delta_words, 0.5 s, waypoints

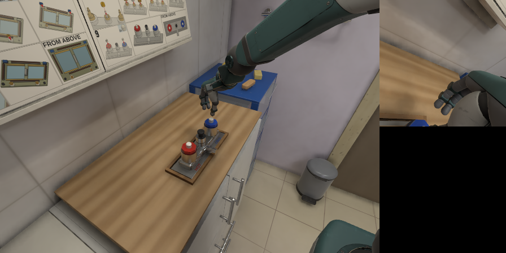R 62 367 580, -1 100 2, -40 -2 91, 27, tips 15 26 125, 24 68 125, 6 68 125. Base. Camera 553, -1 61 80, 100 2 0

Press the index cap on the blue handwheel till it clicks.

R right 19 up 58 near 41 open 69t500462499i500537499m500539500 B500500500
